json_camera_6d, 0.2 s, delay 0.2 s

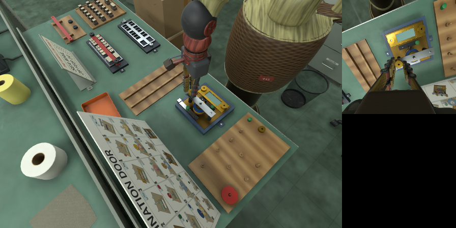R 77 -89 644, 5 46 89, 38 81 -44, 22. Base. Camera 635, -4 -47 -88
{"arm": {"position": [0.077, -0.089, 0.644], "rotation": [0.925, -0.354, 0.137, 0.376, 0.813, -0.444], "gripper": 0.022}, "base": [0.000, 0.000, 0.000]}

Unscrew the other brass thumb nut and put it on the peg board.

{"arm": {"position": [0.076, -0.091, 0.641], "rotation": [0.927, -0.350, 0.136, 0.373, 0.814, -0.445], "gripper": 0.000}, "base": [0.000, 0.000, 0.000]}
